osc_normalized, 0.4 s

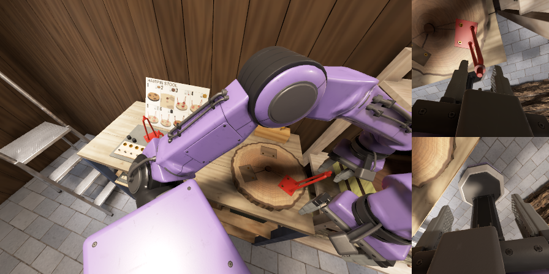R 356 -44 277, 0 0 -100, 0 -100 0, 94. L 555 26 243, 1 1 -100, 17 -99 -1, 38. Base. Head 58 49. Camera 91 66 665, 35 56 -75, 85 -53 0

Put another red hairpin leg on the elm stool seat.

[0.000, 0.000, 0.000, 0.000, 0.000, 0.000, -1.00, -0.011, 0.017, 0.084, 0.000, 0.000, 0.000, 0.15, 0.000, 0.000, 0.000, 0.000, 0.000]
